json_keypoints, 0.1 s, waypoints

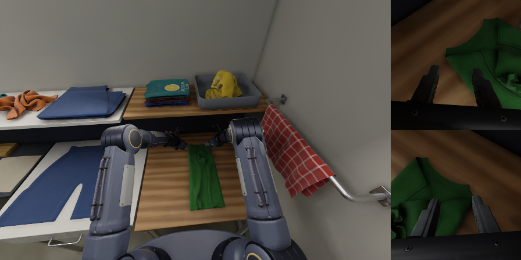R 681 -150 833, 48 41 -77, 65 -76 0, 44. L 676 9 833, 45 -46 -77, -71 -71 0, 44. Base. Head -5 43. Camera 57 -7 1553, 72 -6 -69, -8 -100 0
{"right": {"points": [623.3, -199.9, 925.7, 660.4, -126.0, 833.0, 701.9, -174.4, 833.0]}, "left": {"points": [622.1, 63.2, 925.3, 653.3, -14.1, 833.2, 699.0, 31.3, 833.0]}, "base": [0.0, 0.0, 0.000], "head": [-0.082, 0.758]}

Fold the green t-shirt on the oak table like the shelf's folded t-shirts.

{"right": {"points": [650.9, -201.5, 889.5, 684.3, -124.4, 798.1, 728.7, -170.1, 798.0]}, "left": {"points": [655.0, 40.5, 890.1, 687.8, -36.0, 798.3, 731.0, 7.7, 797.9]}, "base": [0.0, -0.1, 0.000], "head": [-0.080, 0.759]}
